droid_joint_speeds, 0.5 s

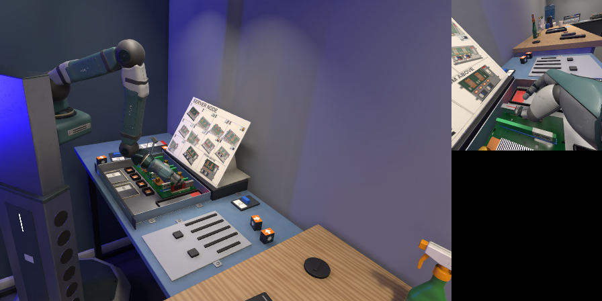R joints 78 58 131 -67 65, 198 -468 916, 65 -41 -64, -56 -83 -3, 12, tips 16 28 125, 15 65 125, 7 43 69. Torso joints 766. Base. Camera -791 -983 1548, 87 29 -40, 35 -93 9

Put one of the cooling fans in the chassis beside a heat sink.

[0.00, -0.01, 0.01, 0.00, 0.00, 0.88, 0.000, 0.000, 0.000, 0.000, 0.000, 0.000, 0.000, -0.001, 0.007, 0.000, 0.000, 0.000, 0.000]
